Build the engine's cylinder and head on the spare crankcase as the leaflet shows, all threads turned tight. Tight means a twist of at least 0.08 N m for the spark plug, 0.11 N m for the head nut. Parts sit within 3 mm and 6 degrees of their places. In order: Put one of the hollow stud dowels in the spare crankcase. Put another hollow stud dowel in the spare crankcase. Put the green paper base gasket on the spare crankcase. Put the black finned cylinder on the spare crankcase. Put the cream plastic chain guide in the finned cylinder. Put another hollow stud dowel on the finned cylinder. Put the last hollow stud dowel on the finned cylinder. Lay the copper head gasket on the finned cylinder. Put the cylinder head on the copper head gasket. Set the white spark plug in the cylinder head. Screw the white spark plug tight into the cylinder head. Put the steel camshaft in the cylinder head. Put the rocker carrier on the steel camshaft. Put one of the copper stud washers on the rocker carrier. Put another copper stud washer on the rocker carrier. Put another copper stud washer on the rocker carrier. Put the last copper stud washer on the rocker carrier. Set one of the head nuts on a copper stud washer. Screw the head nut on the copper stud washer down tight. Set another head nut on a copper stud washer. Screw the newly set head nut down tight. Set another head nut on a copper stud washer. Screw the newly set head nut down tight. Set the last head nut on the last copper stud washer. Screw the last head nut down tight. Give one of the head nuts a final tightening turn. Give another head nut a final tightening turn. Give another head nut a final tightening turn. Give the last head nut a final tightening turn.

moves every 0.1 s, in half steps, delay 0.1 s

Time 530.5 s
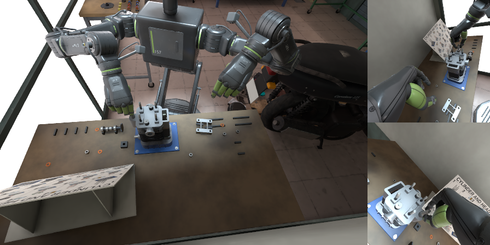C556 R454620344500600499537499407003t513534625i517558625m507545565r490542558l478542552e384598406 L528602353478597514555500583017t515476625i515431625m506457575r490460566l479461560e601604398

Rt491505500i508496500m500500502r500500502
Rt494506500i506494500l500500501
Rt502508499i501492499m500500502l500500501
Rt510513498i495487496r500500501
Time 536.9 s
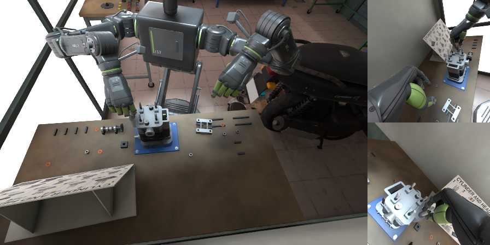C556 R454620343500600499537499407000t507541625i524552625m507545570r490541562l479540556e384598406 L528602353478597514555500583017t515476625i515431625m506457575r490460566l479461560e601604398

Rt515509498i497490496
Rt514511497i499490496
Rt513514496i499488495
Rt511516495i499486494
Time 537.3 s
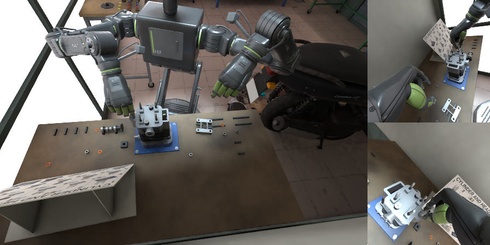C556 R453620343500600498537498407000t511537626i520555626m507545570r490541562l479540556e384598406 L528602353478597514555500583017t515476625i515431625m506457575r490460566l479461560e601604398

Rt510517494i499485493
Rt509518493i499484493
Rt509519493i500483493
hold
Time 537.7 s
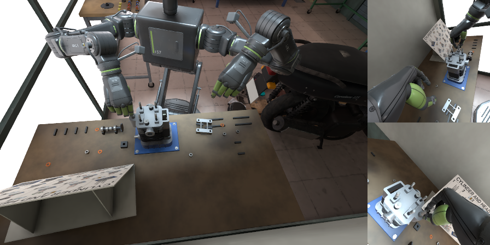C556 R453620343500600499537499407000t513537626i517555626m507545570r490541562l479540556e384598406 L528602353478597514555500583017t515476625i515431625m506457575r490460566l479461560e601604398

Rt502500499i500502500
Rt501496500i500505500
Rt500495500i499506500
Rt499497500i501504500
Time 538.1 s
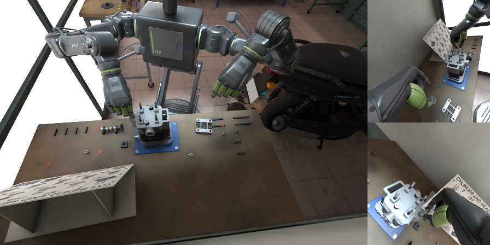C556 R453620343500600499537499407002t513534625i516558626m507545570r490541562l479540556e384598406 L528602353478597514555500583017t515476625i515431625m506457575r490460566l479461560e601604399

Rt495500500i505501500
Rt491504500i509497500
Rt491506500i509495500
Rt496507499i505494499
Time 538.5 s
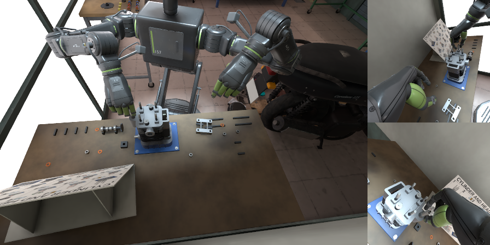C556 R454620344500600499537499407003t507534626i523558626m507545570r490541562l479540556e384598406 L528602353478597514555500583017t515476625i515431625m506457575r490460566l479461560e601604399

Rt505510499i498490498
Rt512514498i494485496
Rt514514497i494484494
Rt515509498i496490496
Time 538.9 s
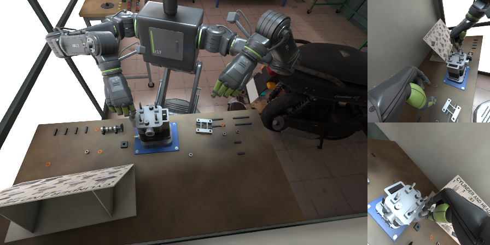C556 R454620344500600498537498407000t507540625i523553626m507545570r490541562l479540556e384598406 L528602353478597514555500583017t515476625i515431625m506457575r490460566l479461560e601604398

Rt515510498i498490496
Rt514512497
Rt513514496i499488495
Rt512515494i499486493
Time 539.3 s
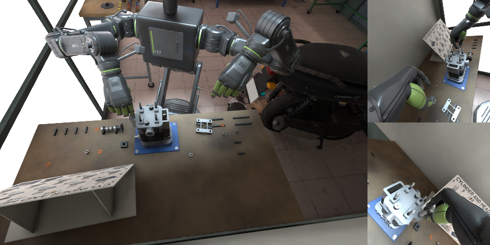C556 R453620343500600498537498407000t511539626i521554626m507545570r490541562l479540556e384598406 L528602353478597514555500583017t515476625i515431625m506457575r490460566l479461560e601604398

Rt511516494i499484493
Rt510516494
Rt510517494i500483493
hold
Rt504511496i499488495
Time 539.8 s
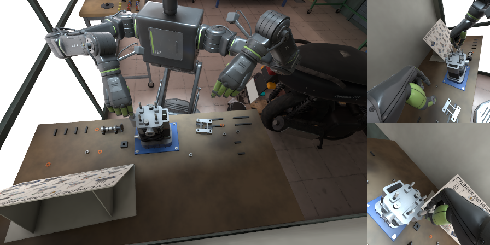C556 R453620343500600498537499407000t512540625i519554626m507545570r490541562l479540556e384598407 L528602353478597514555500583017t515476625i515431625m506457575r490460566l479461560e601604399

Rt503499499i497499498
Rt503492501i497506500
Rt503492501
Ri500505501
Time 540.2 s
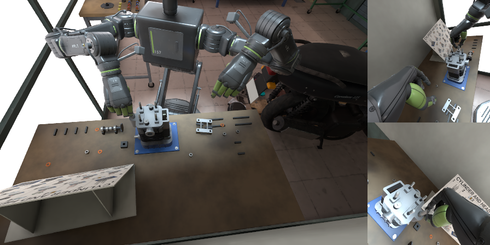C556 R453620343500600499537499407000t511538624i516556625m507545570r490541562l479540556e384598406 L528602353478597514555500583017t515476625i515431625m506457575r490460566l479461560e601604399

hold
hold
hold
Rm500500502r500500501l500500501
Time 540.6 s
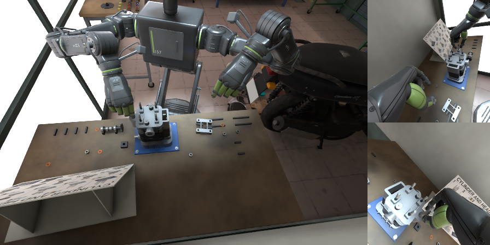C556 R454620344500600498537499407005t514532625i516560626m507545570r490541562l479540556e384598406 L528602353478597514555500583017t515476625i515431625m506457575r490460566l479461560e601604399

Rt501500499i499501500m500499504r500500502l500498503
hold
Rm499499503r500500502l500499503
Rt500494500i499507500
Rr500499501
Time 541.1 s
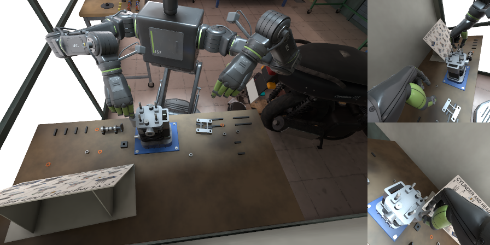C556 R454620344500600499537499407005t515532624i515561626m507544574r490541564l479539559e384598406 L528602353478597514555500583017t515476625i515431625m506457575r490460566l479461560e601604398

Rr500499501
hold
hold
Rr500500501
hold
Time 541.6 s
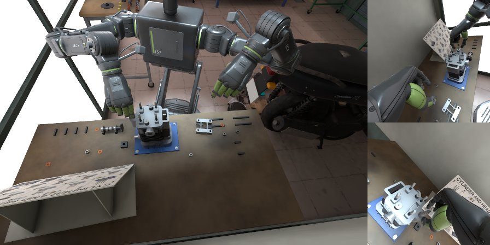C556 R454620344500600499537499407014t514526625i515567626m506543575r490540566l478539560e384598406 L528602353478597514555500583017t515476625i515431625m506457575r490460566l479461560e601604398

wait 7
R497500502500502497500
R497502502501508492500
R495504504502514486500
R494508502504520479500
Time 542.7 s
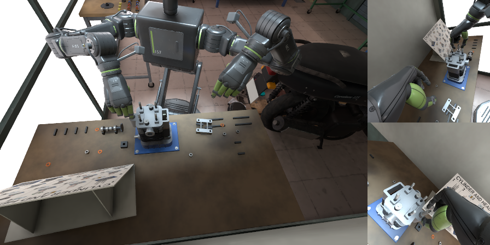C556 R454620344504600499533498406014t514526625i515567626m506543575r490540566l478539560e383599407 L528602353478597514555500583017t515476625i515431625m506457575r490460566l479461560e601604398

R492510503505524474500
R492510503504524472500
R492510503505524474500
R495510504505524474500
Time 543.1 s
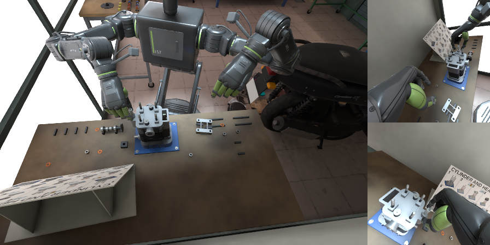C556 R453623344523597500516496401014t514526625i515567626m506543575r490540566l478539560e379604409 L528602353478597514555500583017t515476625i515431625m506457575r490460566l479461560e601604398

R494510502505522476500
R495510504503518480500
R495506504501514484500
R497502502502510489500
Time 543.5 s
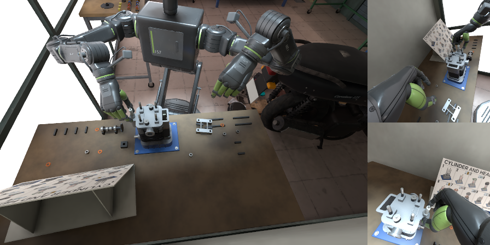C556 R453625344539592498500498400014t514526625i515567626m506543575r490540566l478539560e376609412 L528602353478597514555500583017t515476625i515431625m506457575r490460566l479461560e601604398

R497500502502506493500
hold
hold
Rt501506500i501493500
hold
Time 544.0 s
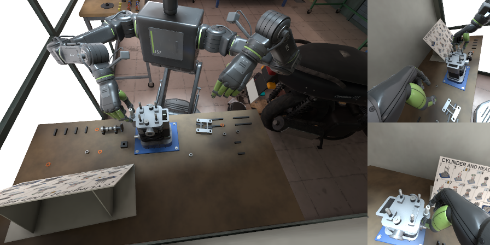C556 R453625344543590498497499400014t514526625i515567626m506543575r490540566l478539560e375610413 L528602353478597514555500583017t515476625i515431625m506457575r490460566l479461560e601604398

Rt501506500i501493500
Rt500505500i500493500
Rt500500499i501493500
Rt500506498i501493498
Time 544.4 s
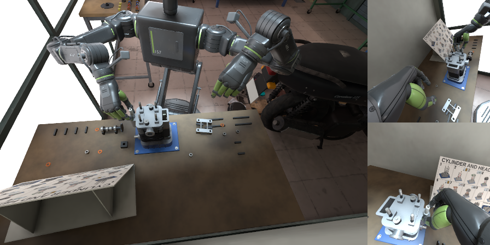C556 R453625344543590498497499400005t515531625i516560626m506543575r490540566l478539560e375610413 L528602353478597514555500583017t515476625i515431625m506457575r490460566l479461560e601604398

Rt502520493i504481492m500500497r500500498l500500498
Rt504532487i506471484r500500497l501500497
Rt504536483i506467481m501500497
Ri505467481m501500497r500500497l501501497
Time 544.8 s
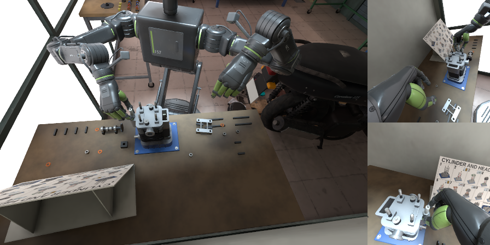C556 R453626344543590498497499400003t515533624i518558626m506543572r490540565l479539558e375610413 L528602353478597514555500583017t515476625i515431625m506457575r490460566l479461560e601604398

Rm500500497r500500497
Rt506534484m500500497l501500498
Rm500500497r500500497l500500498
hold
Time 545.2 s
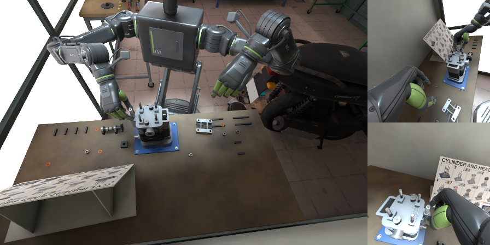C556 R453625344543590498497499400002t514533624i516558626m506544568r491540561l479540555e375610413 L528602353478597514555500583017t515476625i515431625m506457575r490460566l479461560e601604399

Rm500500497r500500497l500500498
hold
Rm500500497r499501498l500501498
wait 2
R498498501500506500500m500501499r500501499l500501499
R498498504500514500500
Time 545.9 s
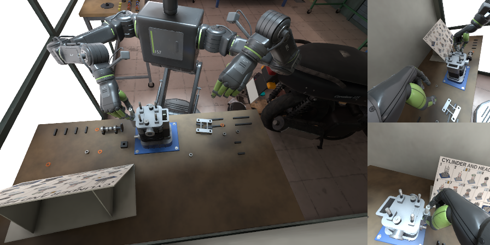C556 R453625344543590498497499400002t514533624i516558626m507544564r490541557l478541552e375610413 L528602353478597514555500583017t515476625i515431625m506457575r490460566l479461560e601604398

R498498504499522498500
R500498503499528498500r500502499
R498498504500532500500e511480492
R498498504498532501500 Le499500498
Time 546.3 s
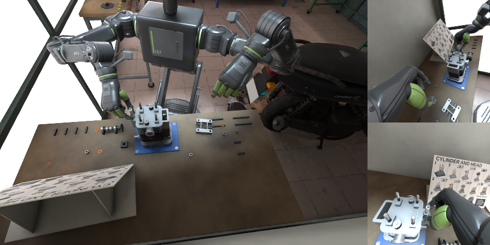C556 R453626344543590491482499402003t514533624i516557626m507545563r490542556l478542551e376610412 L528602353478597514555500583017t515476625i515431625m506457575r490460566l479461560e601604398

R498496504498530501500
R500496503500530500500
R498498504500526500500t510534484
R498498504500518500500
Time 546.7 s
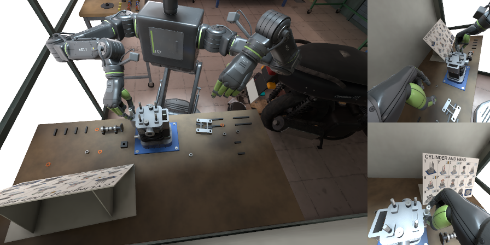C556 R453625344539590482460499408002t511534624i517557626m507545563r490543556l478542551e378605410 L528602353478597514555500583017t515476625i515431625m506457575r490460566l479461560e601604398

hold
hold
hold
hold
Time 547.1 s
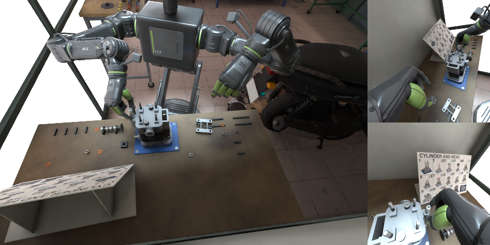C556 R453626344538590479453500412002t511534624i517558626m507545563r490543556l478542551e380605409 L528602353478597514555500583017t515476625i515431625m506457575r490460566l479461560e601604398

Rt512534484i506467482
hold
hold
Rt506518494i502482493
Rt499500500i500499500
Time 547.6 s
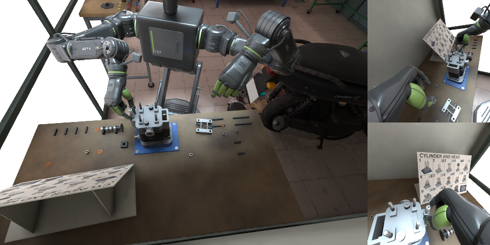C556 R453626344538590479453500412002t512534624i517558626m507545563r490543556l478542551e380605409 L528602353478597514555500583017t515476625i515431625m506457575r490460566l479461560e601604398

Rt500498500i501502500
Rt500496500i501504500
Rt502492500i500509499m500500502r500499502l500499501
Rt503492500i499509499m500499505r500496503l501497503
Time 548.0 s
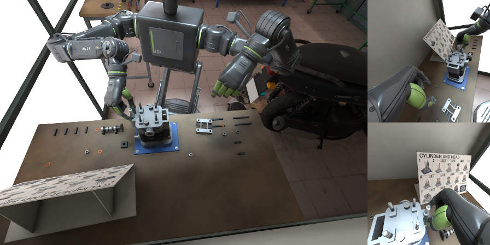C556 R453626344538590479453500412008t511530624i517561626m507545563r490543556l478541551e380605409 L528602353478597514555500583017t515476625i515431625m506457575r490460566l479461560e601604398

Rt503496500i499506499m500500506r500499505l501498505
Rt502500500i499502500m500500506r500499503l500499503
Ri499500500m500500506r500501505l500500502
Rm500500502l500501503
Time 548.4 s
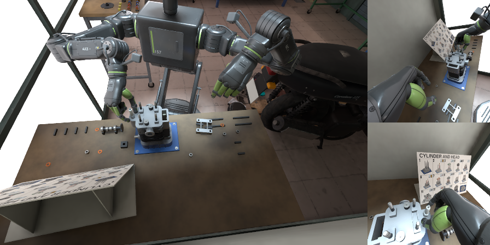C556 R453626344538590479453500412016t515525624i516569625m507544570r490541561l478539555e380605409 L528602353478597514555500583017t515476625i515431625m506457575r490460566l479461560e601604398

Rm499500502
Ri500499500m499500502r500500502l500500503
Rm500500502
hold
Rm500500501r500499501l501500501
hold
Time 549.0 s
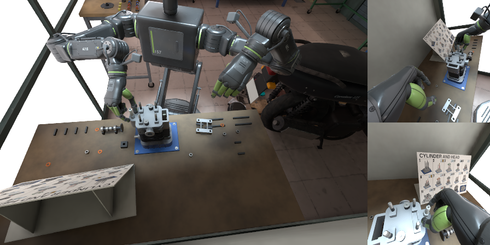C556 R453626344538590479453499412015t515526624i515568625m506544574r490540566l479539560e380605409 L528602353478597514555500583017t515476625i515431625m506457575r490460566l479461560e601604398

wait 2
R498498501500494500500
R498498501500484500500
R498498501500472500500
R497498500500466500500
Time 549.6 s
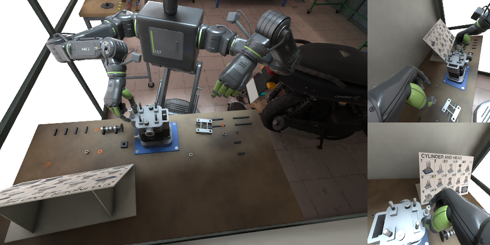C556 R453625344539590481458499409015t515526624i515568625m506544574r490540566l479539560e379605409 L528602353478597514555500583017t515476625i515431625m506457575r490460566l479461560e601604398

R497498500500462500500
R497498500500462500500
R497498500500462500500
R498498501499462498500
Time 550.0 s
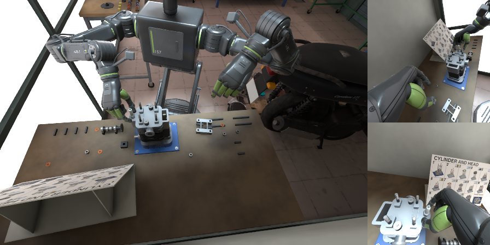C556 R453625344542591492483499401015t515526624i515568625m506544574r490540566l479539560e376608412 L528602353478597514555500583017t515476625i515431625m506457575r490460566l479461560e601604398

R498498501499462498500
R497500500500462500500
R500498500500462500500
R500498500500462500500
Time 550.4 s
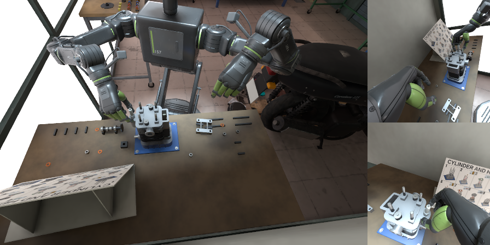C556 R453625344542590504512499401015t515526624i515568625m506544574r490540566l479539560e375611413 L528602353478597514555500583017t515476625i515431625m506457575r490460566l479461560e601604398

R500498500500462500500
R500500500500462500500
R498498501498462501500
R498498501498464501500
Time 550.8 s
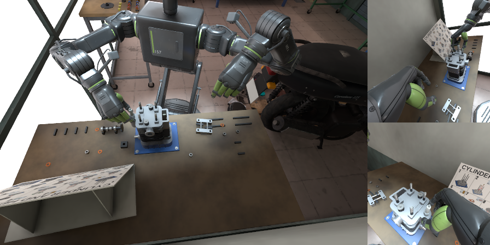C556 R453626344539591516540499408015t515526624i515568625m506544574r490540566l479539560e377613411 L528602353478597514555500583017t515476625i515431625m506457575r490460566l479461560e601604398

R501498502500468500500
R501498502500474500500
R498498501500482500500
R497498502500490500500
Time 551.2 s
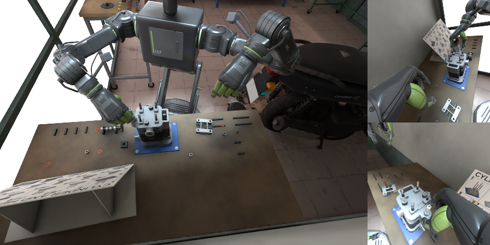C556 R453625344534591525560499420015t515526624i515568625m506544574r490540566l479539560e382614407 L528602353478597514555500583017t515476625i515431625m506457575r490460566l479461560e601604398

R497498502500496500500
hold
hold
Rt500504500i500496500
hold
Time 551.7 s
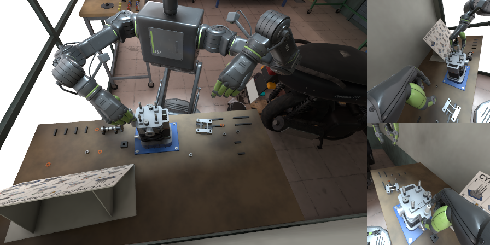C556 R453626344533591526564499423015t515526624i515568625m506544574r490540566l479539560e383614406 L528602353478597514555500583017t515476625i515431625m506457575r490460566l479461560e601604398

Rt500504500i500496500
Rt500504500i500496500
Ri500496500
Rt500503500i500496500
